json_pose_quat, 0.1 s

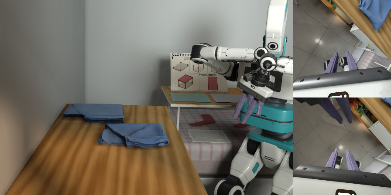R 324 88 904, 27 13 -96, 10 -99 -10, 32. L 458 109 903, 4 -36 -93, 10 -93 36, 32. Base. Camera 1674 930 1288, -64 -74 -22, -76 64 4
{"right": {"position": [0.324, 0.088, 0.904], "rotation": [0.058, -0.988, -0.043, -0.137], "gripper": 0.032}, "left": {"position": [0.458, 0.109, 0.903], "rotation": [0.182, 0.982, 0.051, 0.009], "gripper": 0.032}, "base": [0.000, 0.000, 0.000]}

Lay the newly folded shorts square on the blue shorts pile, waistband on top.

{"left": {"position": [0.457, 0.109, 0.903], "rotation": [0.182, 0.982, 0.051, 0.010]}, "base": [0.000, 0.000, -0.118]}
